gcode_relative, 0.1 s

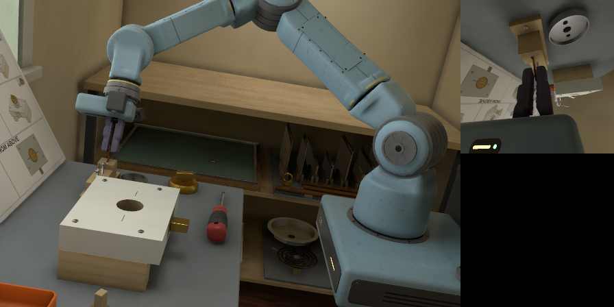R 623 65 70, 1 47 -88, -100 1 -1, 5. Camera 413 990 411, -1 -95 -33, -99 -4 16

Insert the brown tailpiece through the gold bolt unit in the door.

G91 G1 X0.3 Y-0.2 Z-0.3 A0.0 B0.0 C0.0 S0.0
